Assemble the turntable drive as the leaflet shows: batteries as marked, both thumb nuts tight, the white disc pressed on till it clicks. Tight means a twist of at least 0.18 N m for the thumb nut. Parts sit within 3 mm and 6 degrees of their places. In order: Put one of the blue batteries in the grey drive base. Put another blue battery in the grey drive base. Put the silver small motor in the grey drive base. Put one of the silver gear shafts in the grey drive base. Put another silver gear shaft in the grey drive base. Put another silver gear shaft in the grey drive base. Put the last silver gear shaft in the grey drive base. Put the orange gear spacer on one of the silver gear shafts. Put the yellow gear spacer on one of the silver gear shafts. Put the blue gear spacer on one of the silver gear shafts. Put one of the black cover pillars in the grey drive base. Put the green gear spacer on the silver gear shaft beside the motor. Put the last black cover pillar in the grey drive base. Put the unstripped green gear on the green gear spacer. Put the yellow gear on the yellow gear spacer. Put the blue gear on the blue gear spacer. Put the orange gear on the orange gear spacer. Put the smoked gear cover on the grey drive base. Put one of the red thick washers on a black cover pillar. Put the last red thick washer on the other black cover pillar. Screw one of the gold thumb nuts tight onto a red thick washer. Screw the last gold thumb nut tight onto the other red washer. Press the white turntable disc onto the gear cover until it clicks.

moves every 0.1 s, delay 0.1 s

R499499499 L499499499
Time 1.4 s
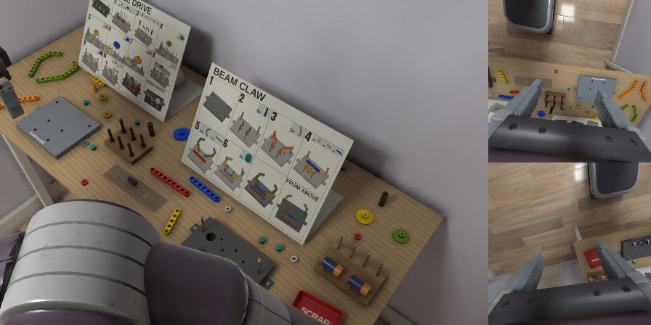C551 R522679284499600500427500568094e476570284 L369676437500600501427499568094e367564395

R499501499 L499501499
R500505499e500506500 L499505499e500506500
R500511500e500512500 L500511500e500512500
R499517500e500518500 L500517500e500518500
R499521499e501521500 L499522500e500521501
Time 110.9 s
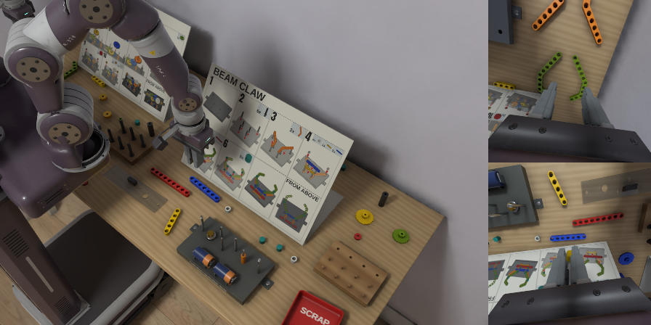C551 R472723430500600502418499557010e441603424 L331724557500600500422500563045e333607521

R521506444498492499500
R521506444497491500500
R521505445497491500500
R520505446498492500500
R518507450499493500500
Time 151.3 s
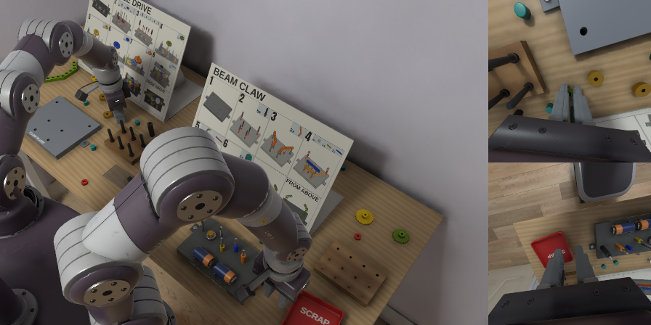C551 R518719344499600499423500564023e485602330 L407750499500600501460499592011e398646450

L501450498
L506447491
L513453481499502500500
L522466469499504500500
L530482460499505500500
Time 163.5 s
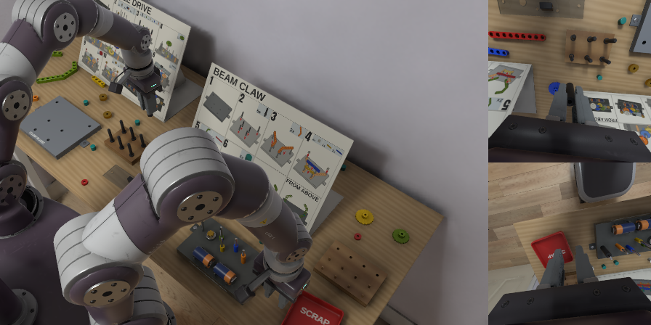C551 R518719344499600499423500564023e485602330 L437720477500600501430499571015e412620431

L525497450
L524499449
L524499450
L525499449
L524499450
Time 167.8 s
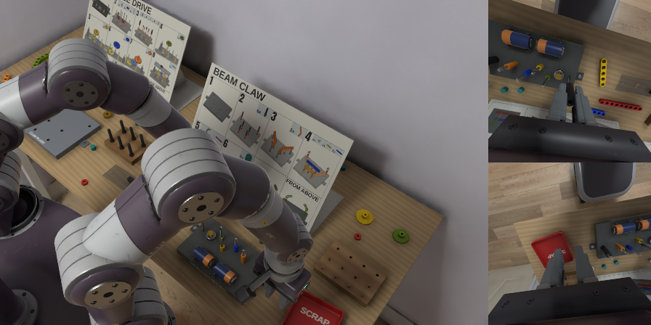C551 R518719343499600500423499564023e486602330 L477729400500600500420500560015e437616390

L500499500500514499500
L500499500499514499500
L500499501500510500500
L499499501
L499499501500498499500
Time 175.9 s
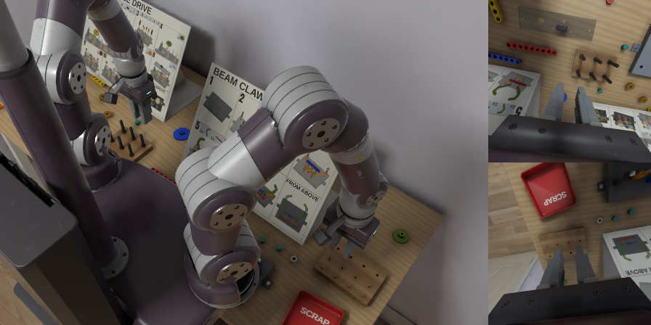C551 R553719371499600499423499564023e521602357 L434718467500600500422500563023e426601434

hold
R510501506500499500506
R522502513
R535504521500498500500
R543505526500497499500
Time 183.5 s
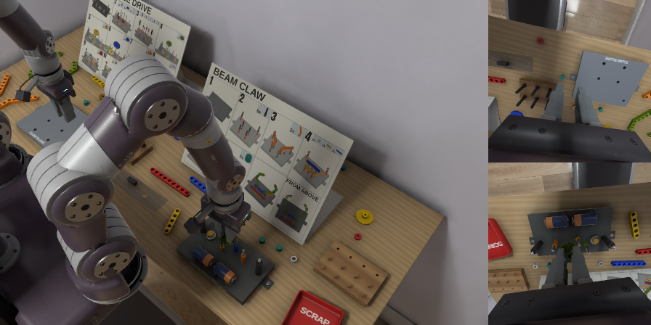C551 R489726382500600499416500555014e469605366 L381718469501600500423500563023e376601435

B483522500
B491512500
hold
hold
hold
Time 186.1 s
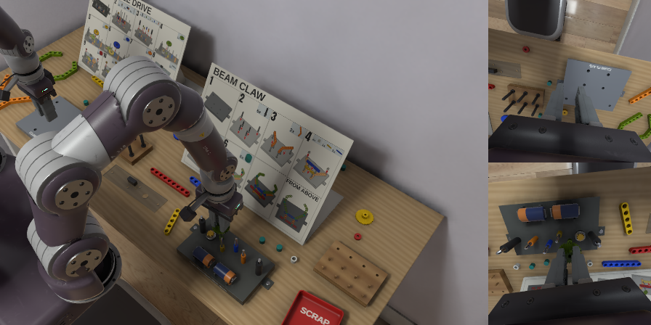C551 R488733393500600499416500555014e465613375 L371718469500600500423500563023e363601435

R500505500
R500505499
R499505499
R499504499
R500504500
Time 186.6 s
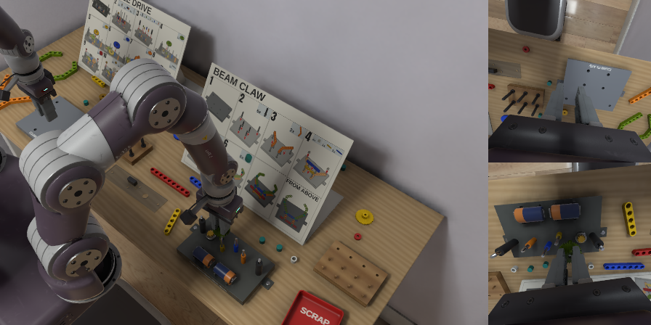C551 R488736393499600499416500555014e466615376 L371718469500600500423500563023e363601435

R500505500
R500505499
R499505499
R499505499
R499505499
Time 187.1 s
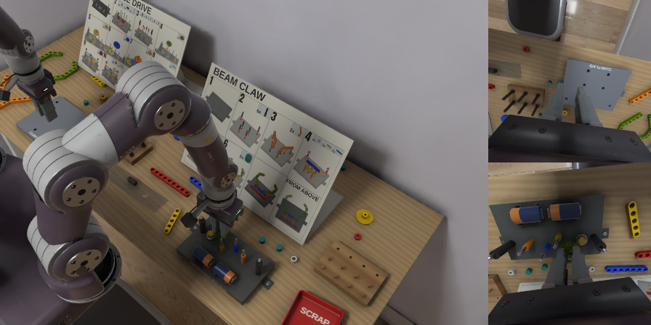C551 R488739393500600499416500555014e468617377 L371718469500600500423500563023e363601435

R500505499
R500505499
R500505500
R500504500
R500504499
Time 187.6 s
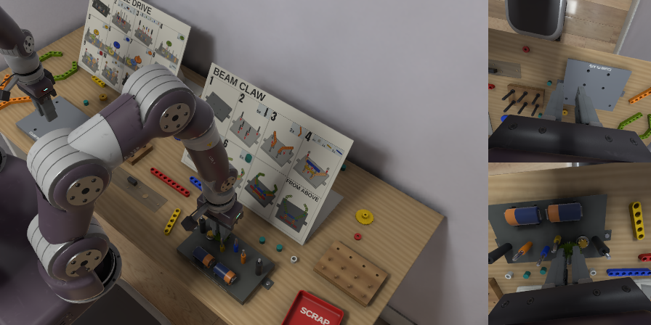C551 R488742393499600499416500555014e469619379 L371718469500600500423500563023e363601435

R499505499
R499505499
hold
R500500499
hold
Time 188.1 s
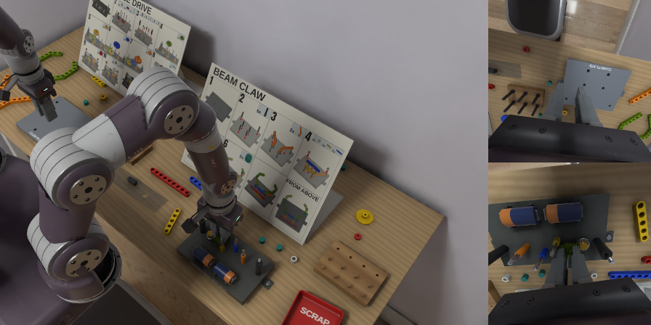C551 R488745393500600500416500555014e470621379 L371718469500600500423500563023e363601435

hold
hold
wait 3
R499499500500500500514
R499498500500500500508
R500488499
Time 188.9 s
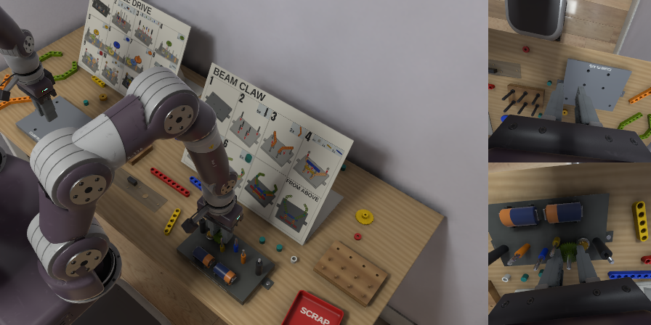C551 R488744393499600499416500555024e470621379 L371718469500600500423500563023e363601435

R500476499
R501462498500499500500
R505455495499499500508
R517460486499497500500
R529471477499494500500
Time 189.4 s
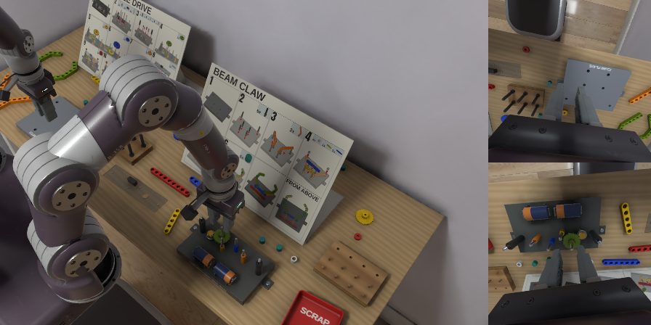C551 R489728392500600499416501554030e464611373 L371718469500600500423500563023e363601435

R538487470500493501500
R542498467500492500500
R544503466499492500500
R543504466499492499500
R542504467499492499500
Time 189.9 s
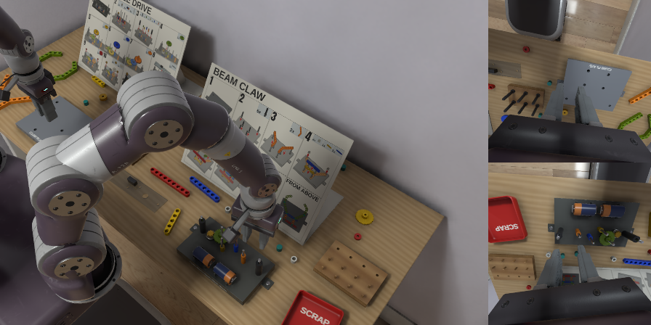C551 R510724377499600499409499542030e471610363 L371718469500600500422500563023e363601435

R539504469500492499500
R531503475500494499500
R523502481499496499500
R512500490499497499500
R504499496
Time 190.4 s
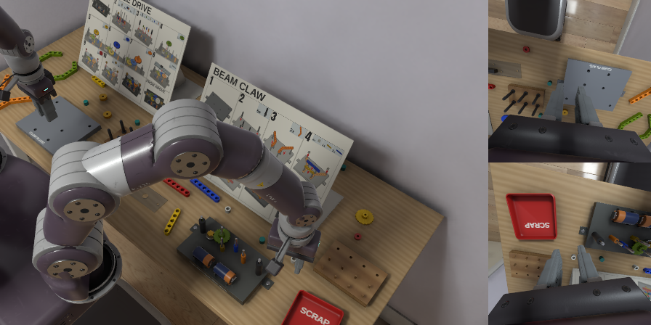C551 R526726364499600499405499532030e482616356 L371718469500600500423500563023e363601435

R500499499
hold
B501500500
B508498500
B521495500
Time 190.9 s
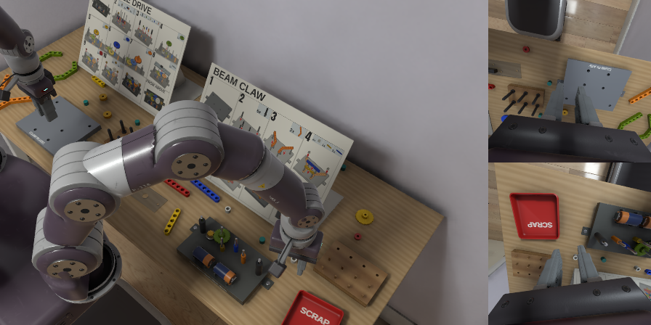C551 R527726364499600499405500531030e482616356 L371718469500600500423500563023e363601435

B535492500
B547490500
B556488501
B559487501
B558487500
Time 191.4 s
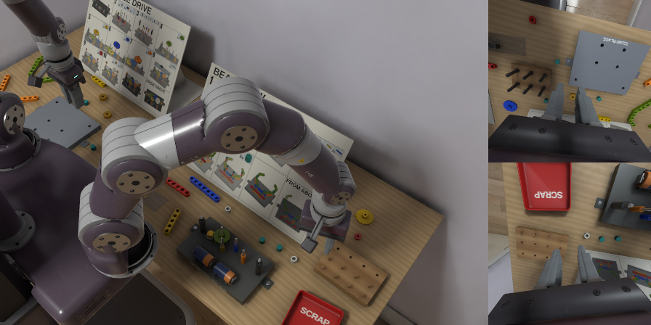C551 R545726378500600499405500531030e498616368 L389718483500600500422500563023e378601448

B551489500
B542491500
B529493500
B514496500
hold
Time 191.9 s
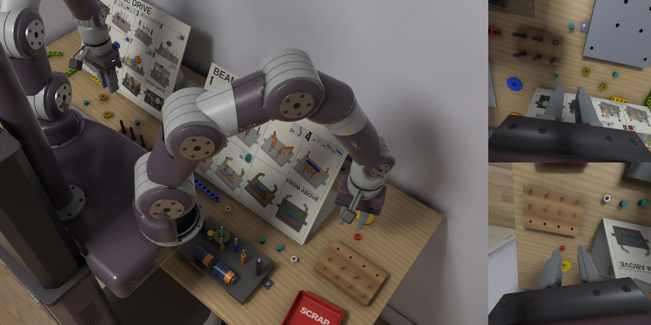C551 R563727393499600499405499531030e517616384 L408718497500600500422500563023e398601463

hold
hold
hold
hold
hold
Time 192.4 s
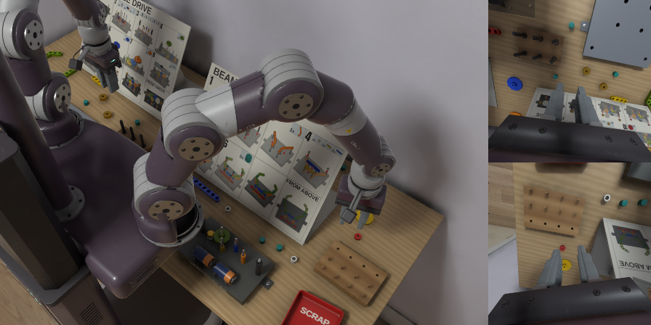C551 R563726392499600499405500531030e518616384 L407718497500600500422500563023e399601463

hold
R505499508500499500500
R513500518500497500500
R522501528500495500500
R527501534501494499500
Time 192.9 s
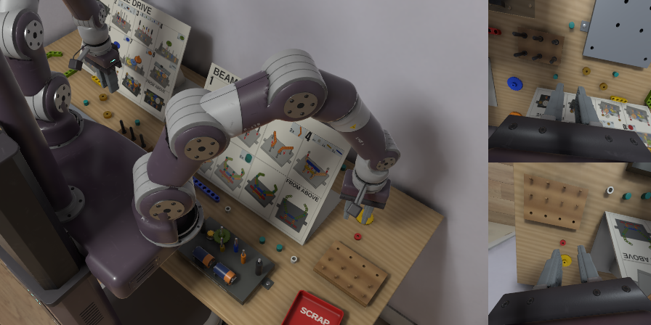C551 R566726397499600499404499528030e520618386 L407718497500600500422500563023e399601463

R529505538501493499500
R527512536501494499500
R518526524500496499500
R508537510
R501535502
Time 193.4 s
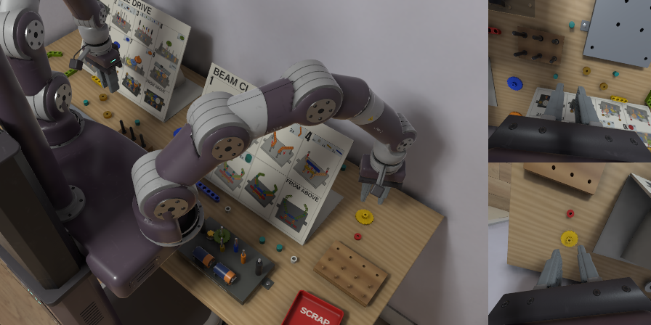C551 R579735413499600499402500519030e528631396 L407718497500600500422500563023e399601463

R499526499501500499500
R499512499
hold
R500499500
hold
R499500500
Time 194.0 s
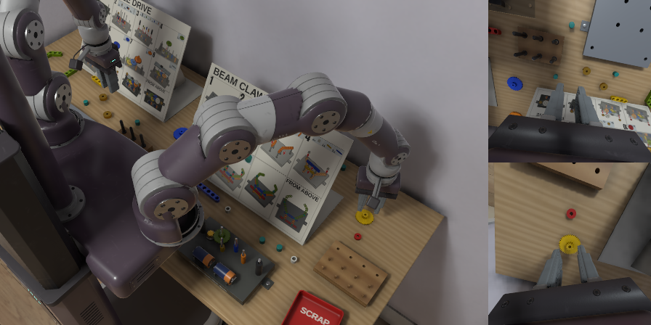C551 R579744413500600499402500519030e532638397 L407718497500600500422500563023e399601463

R499506500
R499512500500500500496
R499516500
R499516499
R499513499
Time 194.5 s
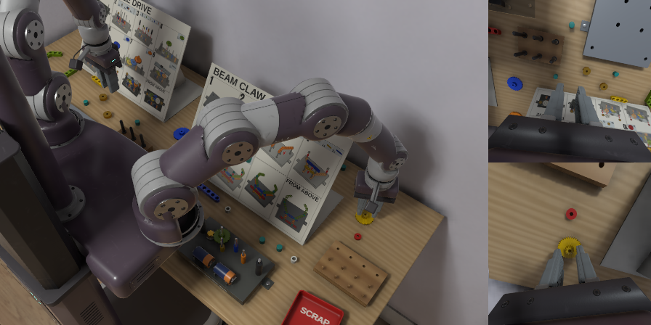C551 R579750414500600499402500519026e533642398 L407718497500600500422500563023e399601463

R500510500
R499505500
hold
hold
R499499499500500500474
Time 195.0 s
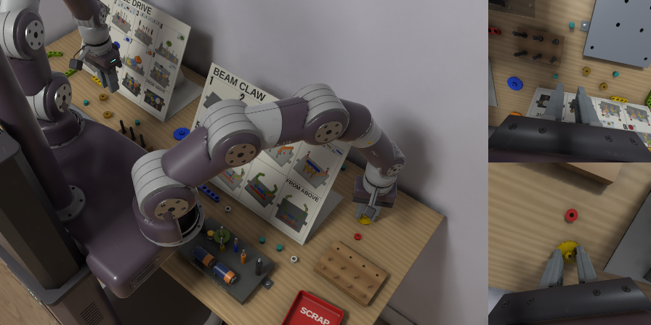C551 R579753414500600499402500519026e534645398 L407718497500600500422500563023e399601463

hold
hold
hold
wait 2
R499486500
R499472500
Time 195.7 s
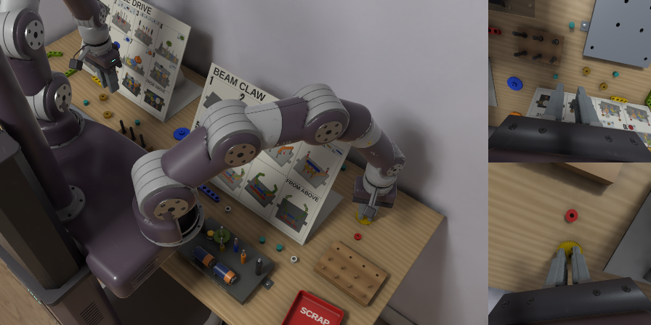C551 R579753413500600499402500519014e534645398 L407718497500600500422500563023e399601463

R499457500
R498449498
R496446489500499501500
R492453477500498501500
R487469462500497501500
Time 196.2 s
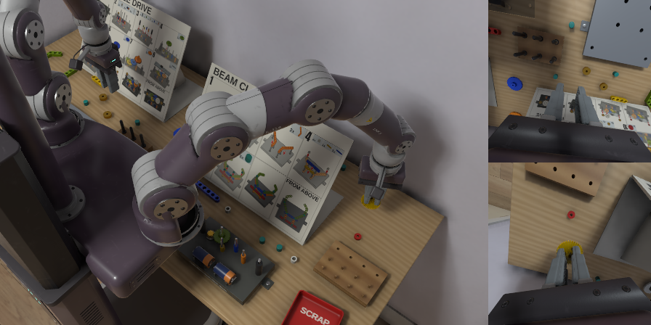C551 R578730411500600500402500518014e528630395 L407718497500600500422500563023e399601463

R483488451499496501500
R482498445499495501500
R481501443499495500500
R481502445500496500500
R481502448500496500500
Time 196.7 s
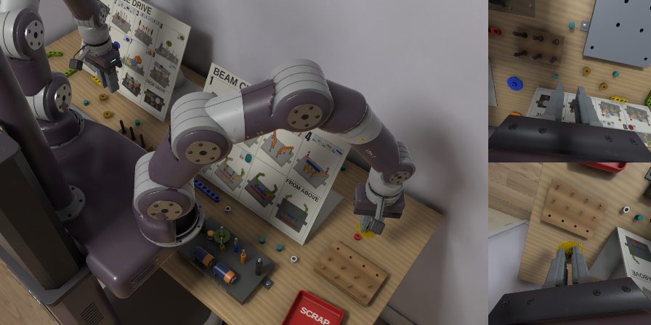C551 R570725385500600500401500510014e522619382 L407718497500600500422500563023e399601463

R485502458499497501500
R489501470499497501500
R494500484
hold
hold
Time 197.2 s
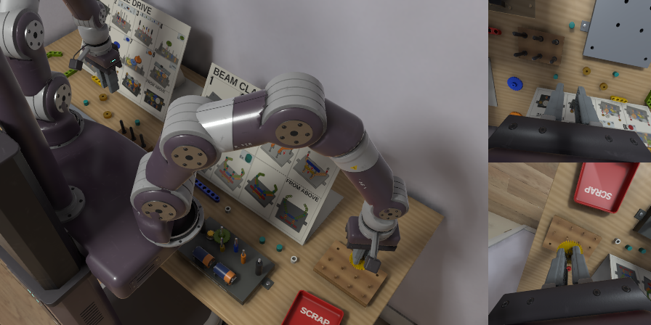C551 R564726369499600500400499506014e519616372 L407718497500600500422500563023e399601463

hold
B500503500
B499511500
B498523500
B498536500
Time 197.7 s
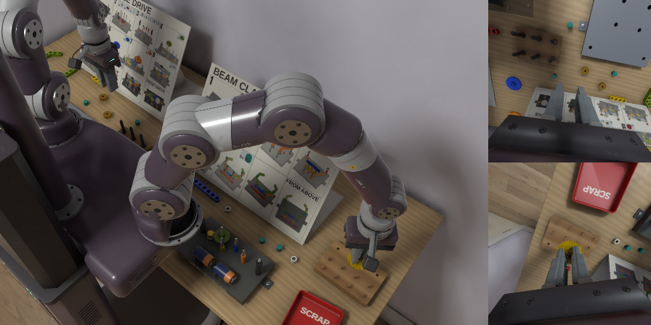C551 R563727370499600500400499506014e518616373 L405718498500600501422499563023e398601464

B497547500
B497555500
B496561501
R500500498 B496566501
B496566500
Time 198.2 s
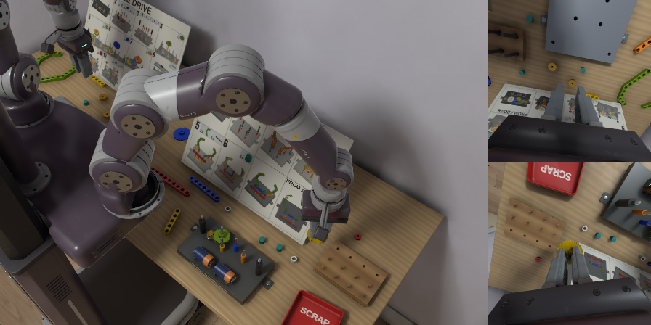C551 R540726387499600500400499506014e497616387 L382718515500600500422500563023e377601479

B496565500
B496561500
B496554500
B497545500
R501501498500500500500 B498536500
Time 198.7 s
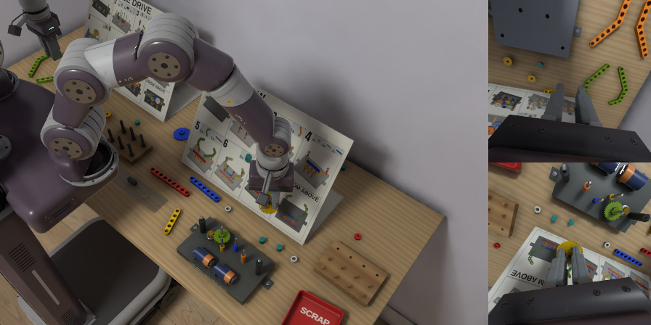C551 R514726405499600500400500506014e471616406 L356718533500600500422500563023e351601498

R501500499 B499523500
B499510500
hold
hold
hold
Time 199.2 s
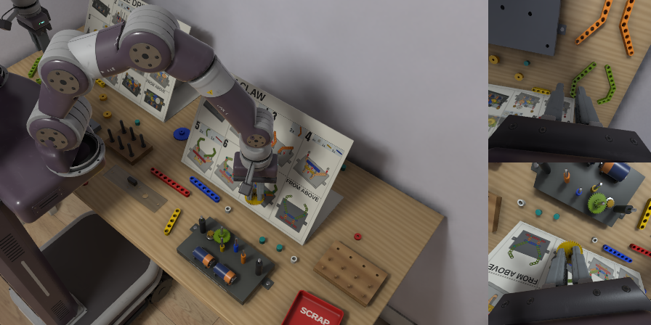C551 R507726410499600500400500506014e462616412 L350718538500600500422500563023e342601504

hold
hold
hold
hold
R494499492
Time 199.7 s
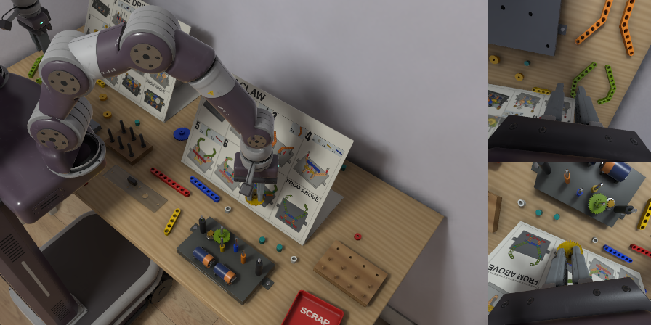C551 R507726410500600500400500506014e462616412 L350718538500600500422500563023e342601504

R487498485
R479497476
R474498470
R471498465
R471498464
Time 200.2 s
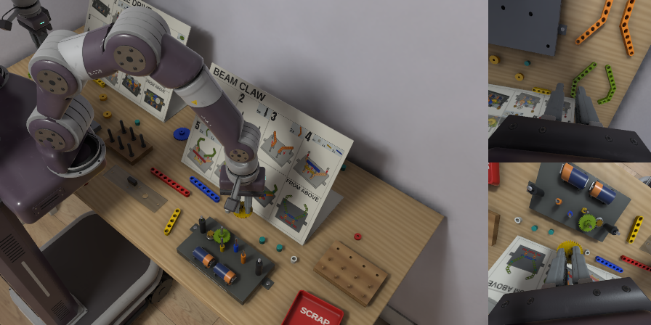C551 R499726399500600500400500506014e458614407 L350718538500600500422500563023e342601504

R473503467
R478509473
R486514484
R494516494
R499510499499500500500
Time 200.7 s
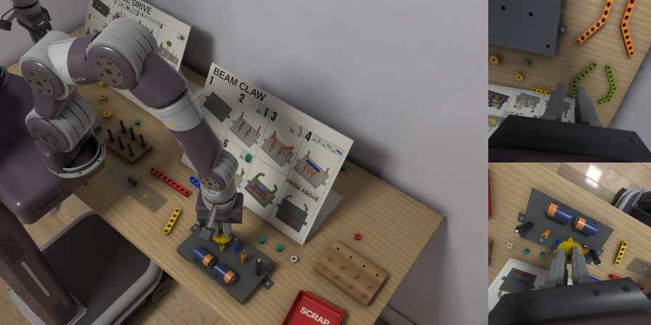C551 R488730386499600500400499506014e454613399 L350718537500600500422500563023e342601504

hold
hold
hold
hold
R499500501
R499501502
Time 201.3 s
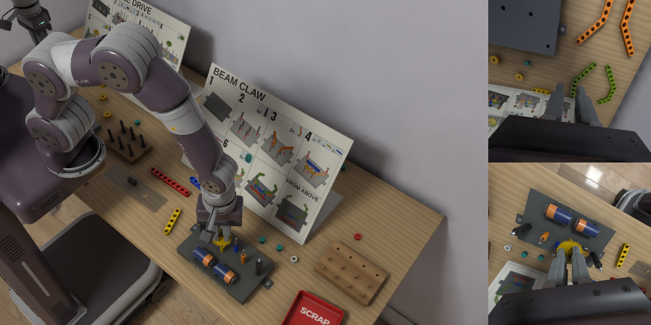C551 R488732386500600500400500506014e455615398 L350718538500600500422500563023e342601504

R498503502
R499504501
R499505501
R500505500
R499505500
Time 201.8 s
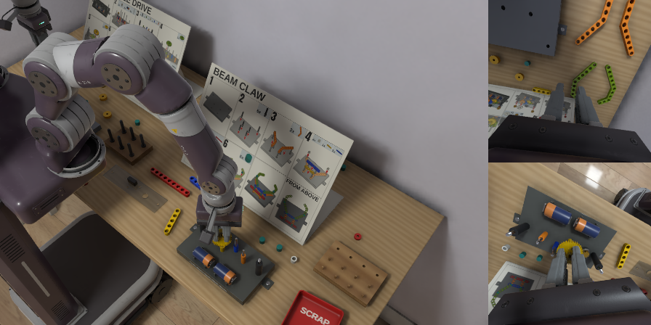C551 R488734386500600500400500506014e456616398 L350718538500600500422500563023e342601504

R499504500
R499504500
R500505500
R500505500
R500505500
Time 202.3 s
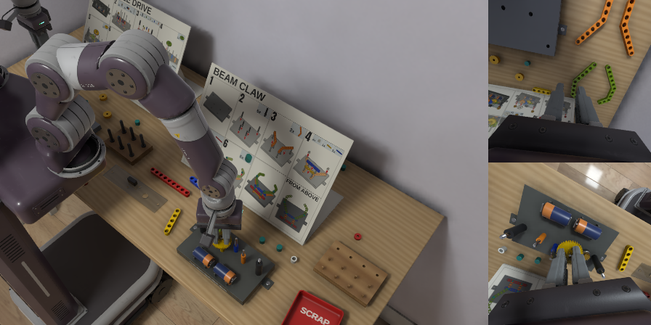C551 R488737386499600500400499506014e457618398 L350718538500600500422500563023e342601504

R499505500
R499505500
R499504500
R499504500
R499505500
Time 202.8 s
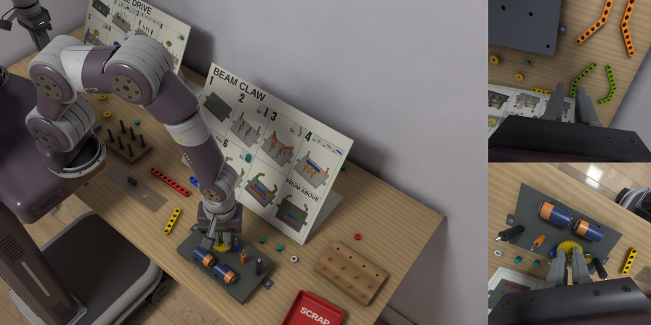C551 R488740386500600500400500506014e459620397 L350718538500600500422500563023e342601504

R499505500
R500505500
R500505500
R500504500499501499500
hold
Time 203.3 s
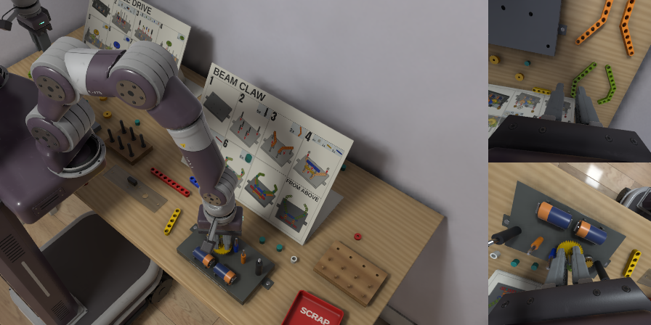C551 R488743386499600500400499506014e461622397 L350718538500600500422500563023e342601504

R499499500500500500500
hold
hold
hold
hold
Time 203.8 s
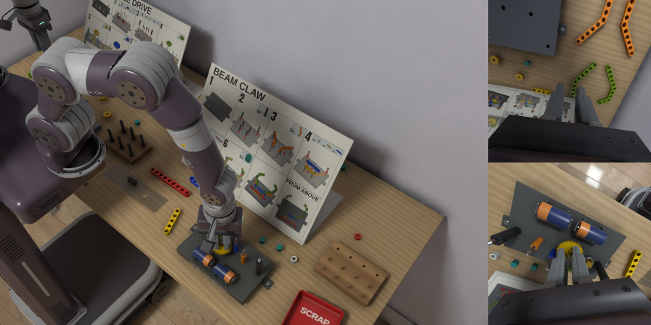C551 R488743386500600499400500506014e461622397 L350718538500600500422500563023e342601504

hold
R500499501500500500514
R500497501500500500508
R499487500
R498476502
R494469512500501500500
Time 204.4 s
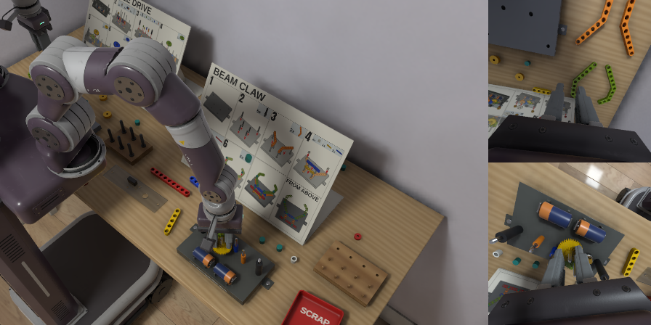C551 R488740386500600499400500506022e460621397 L350718538500600500422500563023e342601504

R489469524500503500508
R482476537500504500500
R478486547500504500500
R476492551501505501500
R475494552501505501500
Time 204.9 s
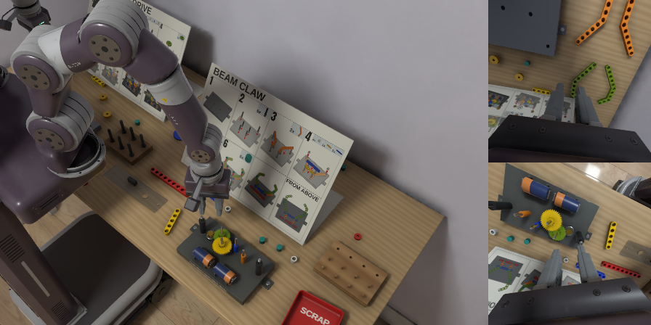C551 R480728403501600498401501512030e449609408 L350718538500600500422500563023e342601504

R476495553501505501500
R475496553502505501500
R475497554502505501500
R475498553502505500500
R476498553501505501500
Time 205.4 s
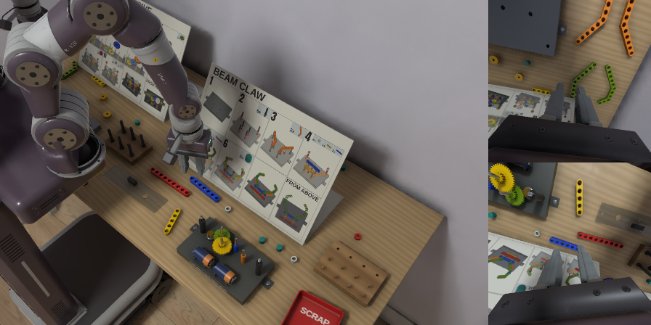C551 R468726431500600498402501521030e441605423 L350718538500600500422500563023e342601504

R477498554502505501500
R477500554502506501500
R478502553502506501500
R481504552501505501500
R484507548502504501500
